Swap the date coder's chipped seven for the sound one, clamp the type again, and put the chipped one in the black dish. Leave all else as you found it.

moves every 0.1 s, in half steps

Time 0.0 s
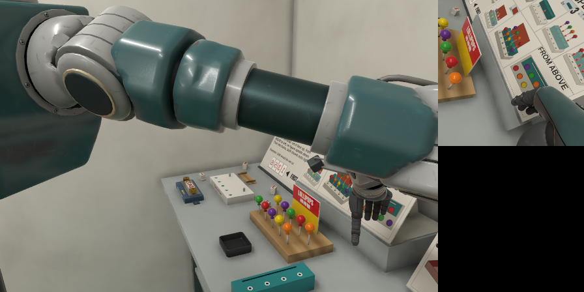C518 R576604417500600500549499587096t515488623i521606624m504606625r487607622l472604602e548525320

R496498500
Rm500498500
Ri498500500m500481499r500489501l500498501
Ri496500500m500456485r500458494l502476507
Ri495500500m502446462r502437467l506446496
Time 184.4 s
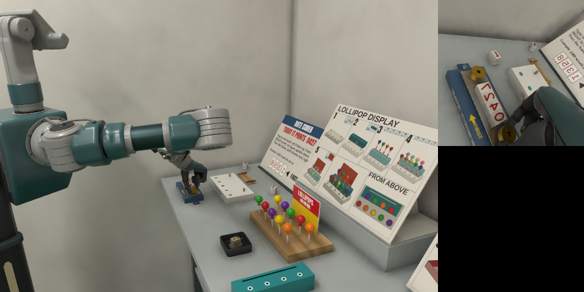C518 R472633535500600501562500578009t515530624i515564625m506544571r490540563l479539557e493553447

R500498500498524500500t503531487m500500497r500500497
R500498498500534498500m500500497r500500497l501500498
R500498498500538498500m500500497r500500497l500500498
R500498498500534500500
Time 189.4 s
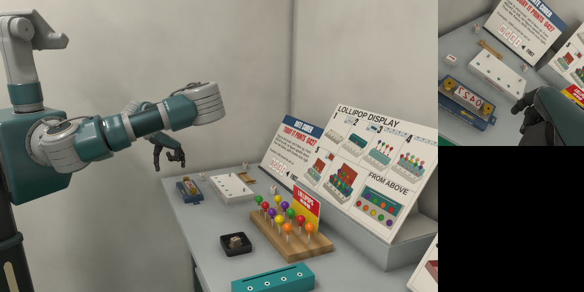C518 R455605524500600500596500528050t515503625i515591626m506543574r490540566l478539559e488540462

done
